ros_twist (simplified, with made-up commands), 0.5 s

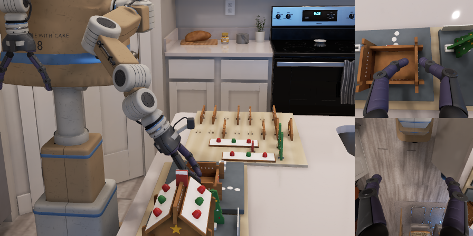R 348 7 290, 0 0 -100, 0 100 0, 126, tips 0 -74 146, 0 74 147. L 476 509 92, -4 59 -81, 100 2 -3, 21, tips 0 19 146, 0 -19 147. Base. Camera 1588 616 604, -94 -13 -30, -13 99 -2

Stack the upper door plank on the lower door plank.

right_twist: {linear: {x: -0.001, y: 0.000, z: 0.000}, angular: {x: 0.00, y: 0.00, z: 0.00}}
right_gripper: {position: 0.126}
right_thumb: {thumb_x: 0.000, thumb_y: 0.000, thumb_z: 0.000}
right_index: {index_x: 0.000, index_y: 0.000, index_z: 0.000}
left_twist: {linear: {x: -0.234, y: 0.048, z: 0.062}, angular: {x: -0.15, y: -0.03, z: 0.49}}
left_gripper: {position: 0.021}
left_thumb: {thumb_x: 0.000, thumb_y: 0.000, thumb_z: 0.000}
left_index: {index_x: 0.000, index_y: 0.000, index_z: 0.000}
cmd_vel: {linear: {x: 0.000, y: 0.000}, angular: {z: 0.000}}
